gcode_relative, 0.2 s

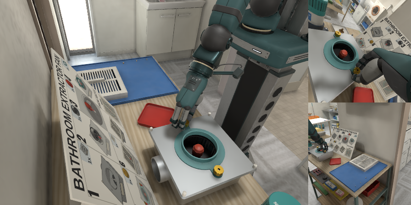R 558 239 100, 2 2 -100, 92 40 2, 27, tips 15 26 124, 21 68 125, 4 67 125. Base. Camera 837 544 496, -38 -67 -64, -89 45 5

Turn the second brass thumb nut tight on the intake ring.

G91 G1 X-0.7 Y0.8 Z0.8 A-13.7 B-6.3 C20.5 S26.5
